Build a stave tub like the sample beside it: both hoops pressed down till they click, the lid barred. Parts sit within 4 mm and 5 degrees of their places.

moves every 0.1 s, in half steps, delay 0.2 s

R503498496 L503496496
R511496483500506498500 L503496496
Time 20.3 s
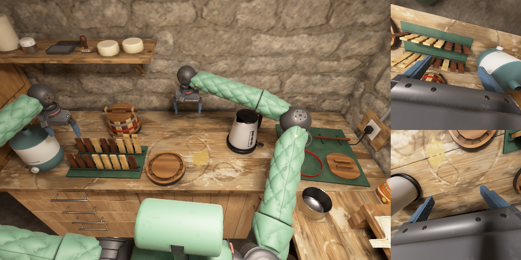C544 R486678470500600500400500504110e596640409 L350670421500600500400500504110e302641306

R522492461501518492500
R536488437504528488500
R547486418506536485500
R552486413507542483500e528458462
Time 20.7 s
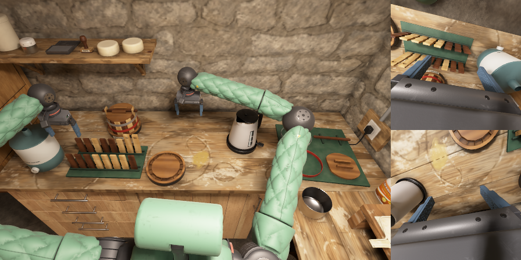C544 R488678466503600500401503510110e598639408 L350670421500600500400500504110e302641306

R552486411507542483500e525454457
R552486411509542483500e525456457
R554486409511544483500e525460455
R552486411511542483500e521460455
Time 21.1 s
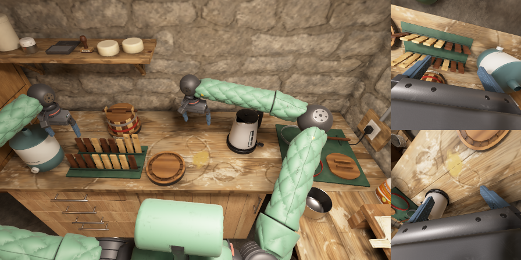C544 R498676448515599503409513539110e606629398 L350670420500600500400500504110e302641306

R553484407513542482500e519460454
R553484407515542482500e519458452
R552484409517540484500e518458448
R552486411517540484500e516460446
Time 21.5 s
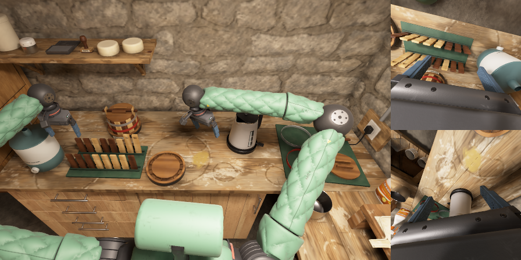C544 R511673427531595506431518570110e613620386 L350670420500600500400500504110e302641306

R552484411519538485500e514462446
R544488426516532488500e506458446
R533490444512524490500e494448445
R520492465507514493500e488458460
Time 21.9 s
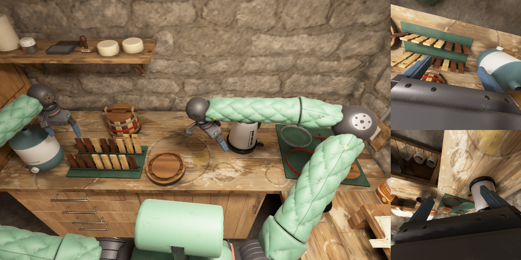C544 R522670408543590508456514589110e619610372 L350670420500600500400500504110e302641306

R509494481505508497500e491480482
R505498493
R505498497
hold
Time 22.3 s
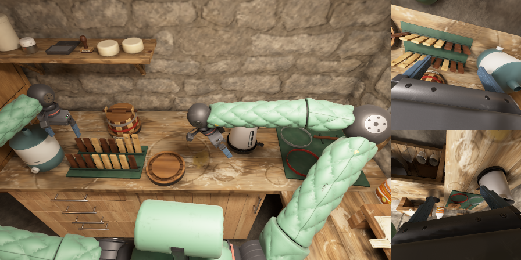C544 R525669402548588508465510593110e619602362 L350670420500600500400500504110e302641306

hold
hold
hold
hold
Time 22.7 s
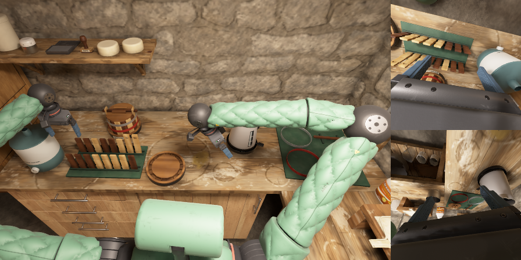C544 R525669402547588508465511593110e619602362 L350670421500600500400500504110e302640306

R505496497
hold
hold
hold
hold
